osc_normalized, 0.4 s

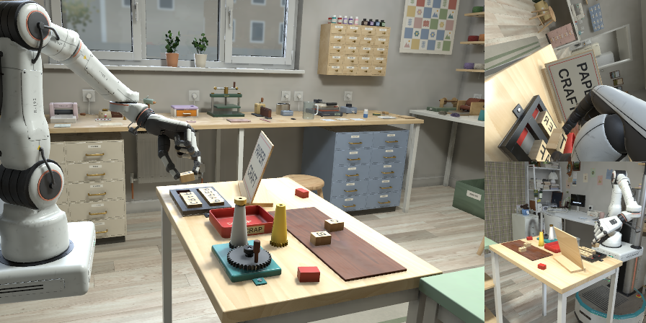R 455 189 91, 17 -56 -81, 99 9 14, 20, tips 22 37 176, 21 94 177, 9 64 89, -14 60 79, -31 60 72. Camera 283 -1052 435, 26 93 -24, 96 -26 3

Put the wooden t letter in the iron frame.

[-0.012, 0.020, -0.134, 0.000, 0.000, 0.000, 0.93, 0.000, 0.000, 0.000, 0.000, 0.000, 0.000, 0.000, 0.000, 0.000, 0.000, 0.000, 0.000, 0.000, 0.000, 0.000]
